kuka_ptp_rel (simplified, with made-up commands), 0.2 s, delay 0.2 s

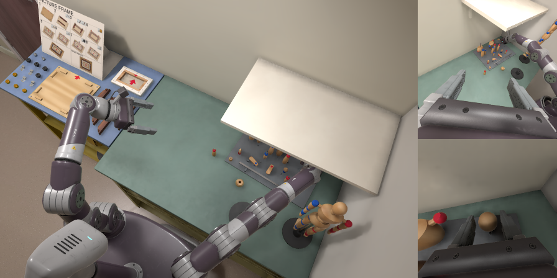R joints 25 70 5 33 -143 -30 -49, 758 -440 36, 77 -3 -64, -3 -100 1, 55. L joints 25 -16 16 88 -127 -80 -79, 411 156 397, 51 -63 -58, -77 -64 1, 94. Torso joints 566. Base. Camera 54 -264 1284, 39 21 -90, 48 -88 0

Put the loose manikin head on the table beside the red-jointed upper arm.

R: PTP_REL {A1 0.01, A2 -0.68, A3 0.85, A4 0.28, A5 1.18, A6 0.58, A7 -1.14}
R: GRIP(14.7)
